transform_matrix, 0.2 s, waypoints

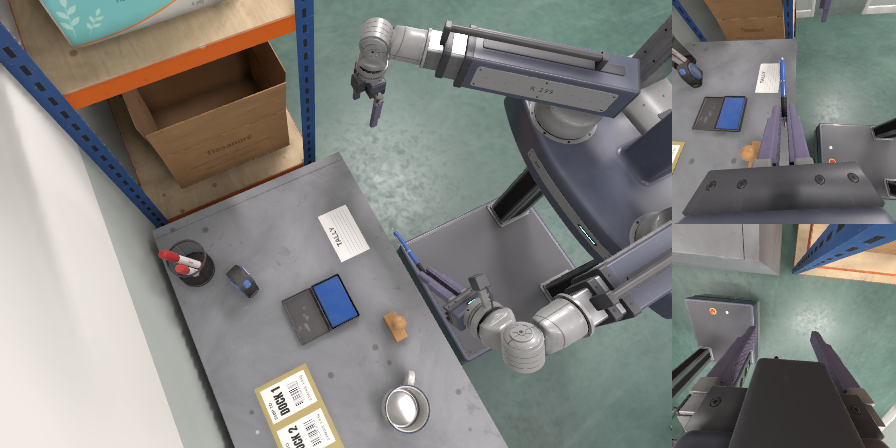R 385 -446 918, 0 0 -100, 0 -100 0, 80. L 493 5 1006, 10 -77 -63, -99 -12 -1, 8. Camera 787 113 1876, -19 -31 -93, -89 45 4
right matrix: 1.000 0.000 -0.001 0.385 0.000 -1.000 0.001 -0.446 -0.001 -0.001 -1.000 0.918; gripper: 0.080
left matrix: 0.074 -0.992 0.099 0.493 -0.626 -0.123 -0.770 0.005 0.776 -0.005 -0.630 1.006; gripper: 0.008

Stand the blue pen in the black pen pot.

right matrix: 1.000 0.000 -0.001 0.385 0.000 -1.000 0.000 -0.446 -0.001 0.000 -1.000 0.918
left matrix: -0.109 -0.982 0.157 0.519 -0.636 -0.053 -0.770 -0.014 0.764 -0.184 -0.618 1.011; gripper: 0.000
